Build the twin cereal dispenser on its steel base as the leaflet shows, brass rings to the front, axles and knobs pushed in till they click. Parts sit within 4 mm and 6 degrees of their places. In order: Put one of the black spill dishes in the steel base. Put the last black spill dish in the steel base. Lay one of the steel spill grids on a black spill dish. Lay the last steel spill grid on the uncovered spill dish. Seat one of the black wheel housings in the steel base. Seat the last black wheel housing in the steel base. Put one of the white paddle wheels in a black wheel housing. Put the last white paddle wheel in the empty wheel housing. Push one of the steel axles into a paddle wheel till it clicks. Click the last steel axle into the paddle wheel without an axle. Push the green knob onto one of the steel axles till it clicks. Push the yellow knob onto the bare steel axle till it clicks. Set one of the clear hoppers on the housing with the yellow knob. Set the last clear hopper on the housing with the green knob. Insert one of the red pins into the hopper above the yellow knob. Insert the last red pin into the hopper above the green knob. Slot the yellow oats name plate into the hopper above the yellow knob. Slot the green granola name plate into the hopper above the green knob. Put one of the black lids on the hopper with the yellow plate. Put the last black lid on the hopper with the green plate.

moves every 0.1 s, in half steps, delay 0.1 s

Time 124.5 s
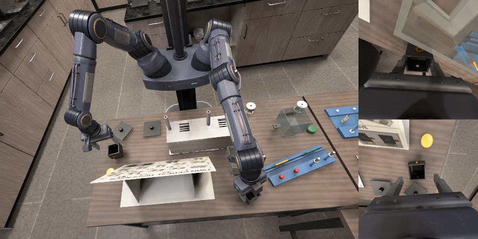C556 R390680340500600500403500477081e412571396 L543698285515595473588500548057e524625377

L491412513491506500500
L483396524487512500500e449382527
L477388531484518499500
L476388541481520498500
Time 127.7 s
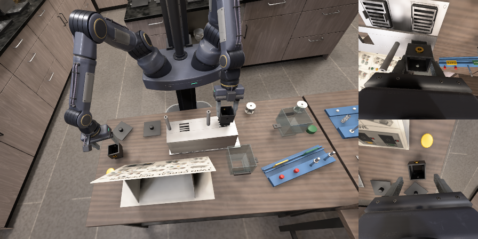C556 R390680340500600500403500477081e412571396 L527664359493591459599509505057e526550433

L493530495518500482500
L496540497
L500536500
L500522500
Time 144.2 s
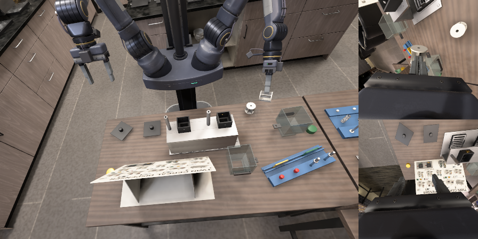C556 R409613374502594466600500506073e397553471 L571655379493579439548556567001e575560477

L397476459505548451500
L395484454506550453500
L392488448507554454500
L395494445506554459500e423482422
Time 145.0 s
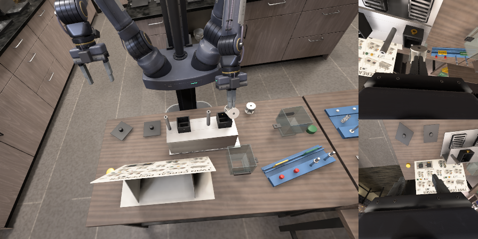C556 R408613373502594466600500506073e397553471 L530652359503585447599505515001e542547447

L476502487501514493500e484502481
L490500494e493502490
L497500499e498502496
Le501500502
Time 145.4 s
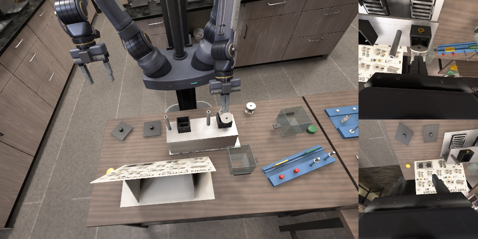C556 R408613374502594466600500506073e397553471 L525653356503585447600500506001e537548441

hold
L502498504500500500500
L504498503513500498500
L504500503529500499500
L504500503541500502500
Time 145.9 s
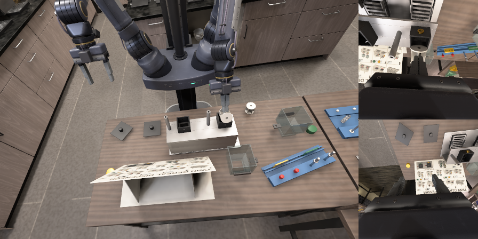C556 R408613374502594466600500506073e397553471 L525653357504588452600499506001e538548441

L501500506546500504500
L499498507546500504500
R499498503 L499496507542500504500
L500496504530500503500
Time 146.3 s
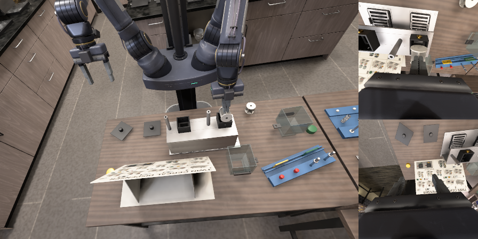C556 R408613373502594466600500506073e397553471 L525653357502598482600499506001e542551432

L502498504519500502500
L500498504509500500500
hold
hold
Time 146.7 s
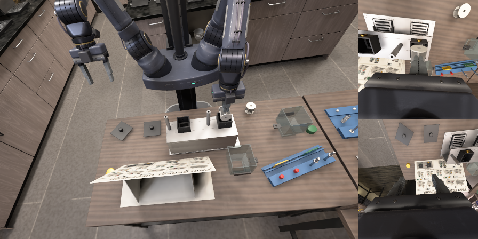C556 R408613374502594466600500506073e397553471 L525652358501600495600500506001e541554426

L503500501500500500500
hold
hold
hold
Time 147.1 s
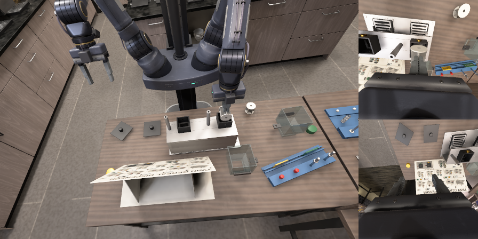C556 R408613374502594466600500506073e397553471 L526653358501600495600500506001e541554426

L503500501
L503508501500498500500
L501520502
L501530502
L501536502
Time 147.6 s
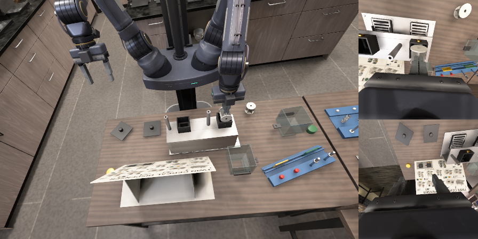C556 R408613374502594466600500506073e397553471 L526656357501600495600500506001e540554425

L501538502
L500540504
L501532502
L501522502
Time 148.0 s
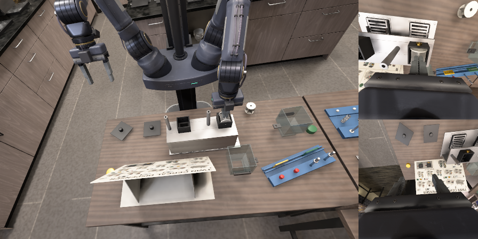C556 R408613374502594466600500506073e397553471 L526664358501600495600500506001e539556421

L501510502
hold
hold
hold
L501492502
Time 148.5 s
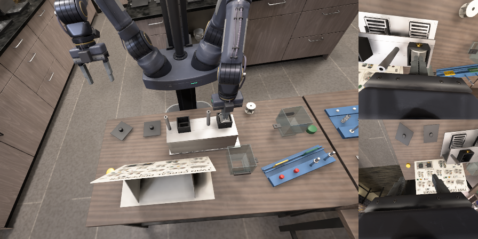C556 R408613374502594466600500506073e397553471 L526665357501600495600500506001e539557420

L501476502
L501462502
L500458504
L501460502
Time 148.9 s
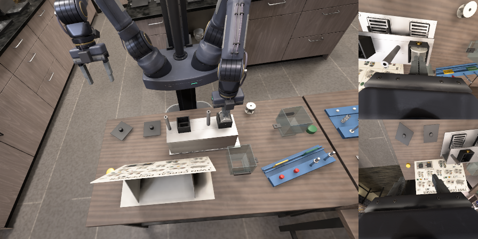C556 R408613373502594466600500506073e397553471 L526660357501600495600500506001e539556422

L501464502
L501472502
L499478503
hold
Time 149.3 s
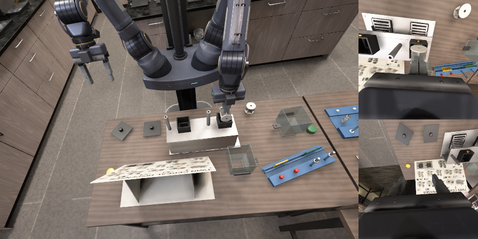C556 R408613374502594466600500506073e397553471 L526653357501600495600500506001e541554426

L501494502
hold
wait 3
L502500504
L502502504
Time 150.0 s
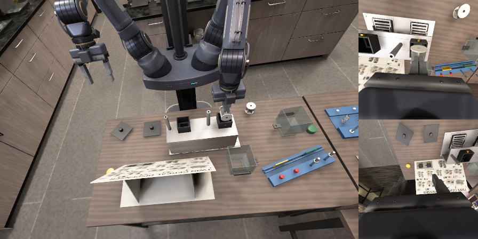C556 R408613374502594466600500506073e397553471 L526653357501600495600500506001e541554426

hold
hold
hold
L501498502501500502500
L498500501
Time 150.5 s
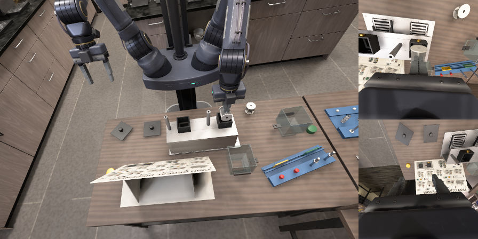C556 R408613374502594466600500506073e397553471 L526653358500600495600500506001e541554426

L498510501
L499522503
L502530504
L501534502
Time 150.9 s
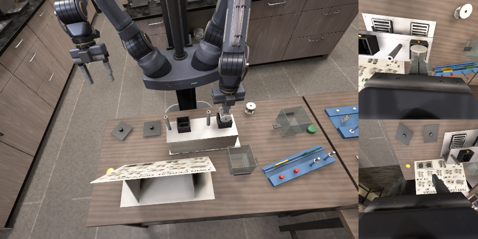C556 R408613374502594466600500506073e397553471 L526656358500600496600500506001e540554425

L501538502
L501538502
L501530502
L499520503
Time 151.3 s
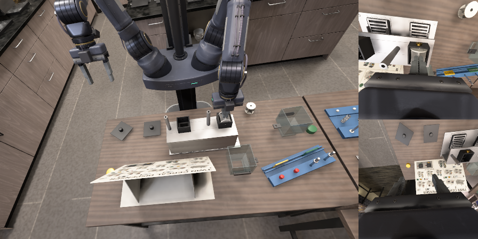C556 R408613374502594466600500506073e397553471 L526664357500600496600500506001e539556421

L501508502
L501506502
hold
hold
L501490502
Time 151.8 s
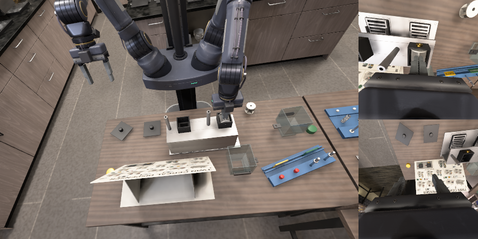C556 R408613374502594466600500506073e397553471 L526665357500600495600500506001e539557419

L501476502
L501462502
L499458503
L499460503
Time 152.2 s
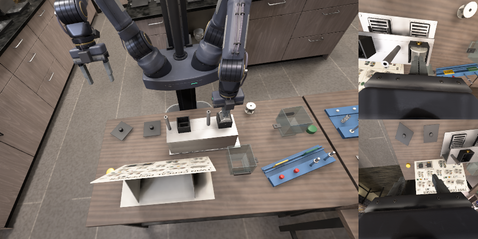C556 R408613373502594466600500506073e397553471 L526660357500600495600500506001e540556422

L501464502
L501470502
L501478502
L501488502
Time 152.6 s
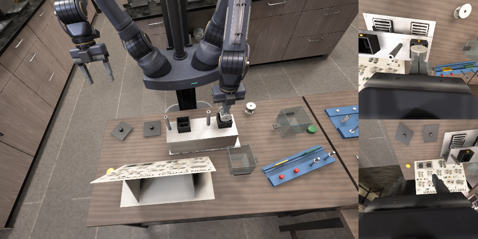C556 R408613374502594466600500506073e397553471 L526653357500600495600500506001e541554425

L501496502
hold
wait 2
L500502500499502498500
L500510500
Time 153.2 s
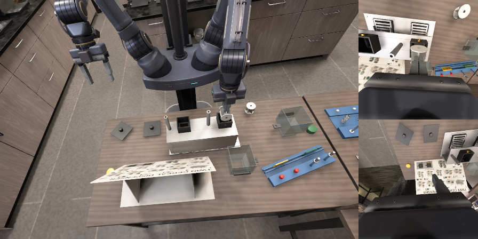C556 R408613374502594466600500506073e397553471 L526653357500600495600500506001e541554426

L501522502
L501530502
L502536504
L502550504
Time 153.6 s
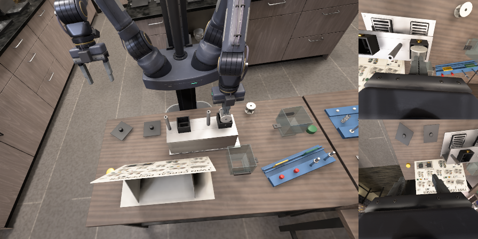C556 R408613374502594466600500506073e397553471 L525655357501600494600500506001e540554424

L504556500
L504556498
L503550496
R502500495500500500500 L504546496
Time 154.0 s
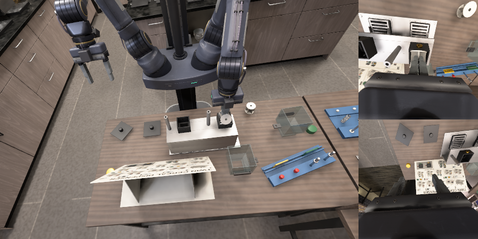C556 R408613375502594466600500506073e397553471 L525660358501600494600500506001e540555422

hold
hold
R504500494
R504502494 L502502495500500500500
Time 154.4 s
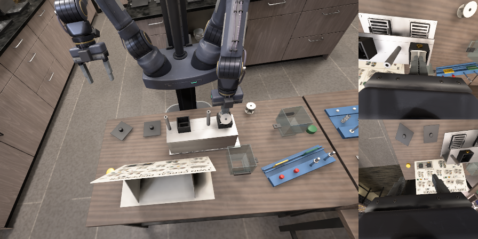C556 R408613375502594466600500506073e397553471 L525660358501600493600500506001e540556422

hold
hold
hold
hold
